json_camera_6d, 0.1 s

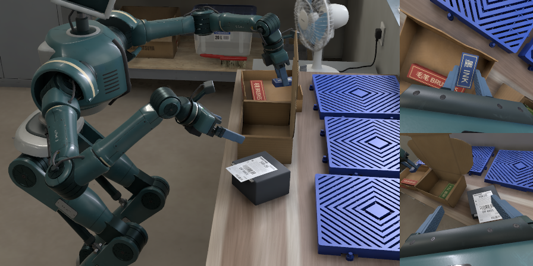R 72 -11 1567, 74 29 61, 47 43 -77, 110. L 281 -181 2035, 30 80 53, 24 47 -85, 35. Base. Camera 948, -2 -87 -50
{"right": {"position": [0.072, -0.011, 1.567], "rotation": [0.487, -0.854, -0.182, 0.465, 0.430, -0.774], "gripper": 0.110}, "left": {"position": [0.281, -0.181, 2.035], "rotation": [0.924, -0.380, 0.046, 0.236, 0.472, -0.849], "gripper": 0.035}, "base": [0.000, 0.000, 0.000]}

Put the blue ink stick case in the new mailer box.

{"right": {"position": [0.072, -0.011, 1.567], "rotation": [0.487, -0.854, -0.182, 0.465, 0.430, -0.774], "gripper": 0.110}, "left": {"position": [0.261, -0.199, 2.004], "rotation": [0.932, -0.362, 0.013, 0.197, 0.478, -0.856], "gripper": 0.000}, "base": [0.000, 0.000, 0.000]}
